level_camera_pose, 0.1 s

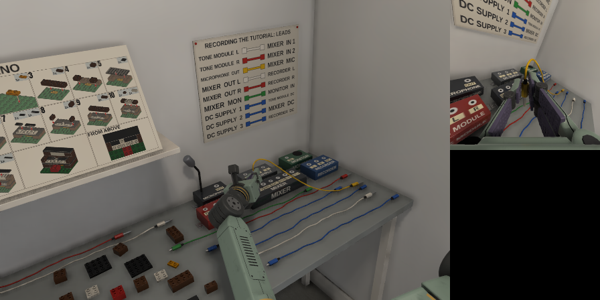R 50 531 892, 34 16 92, 91 -30 -29, 13. Base. Camera 706, -3 43 90, 100 8 0
R512633473534516592591470471013 B500500500

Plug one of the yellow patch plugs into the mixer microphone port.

R514631479520495598589459479008
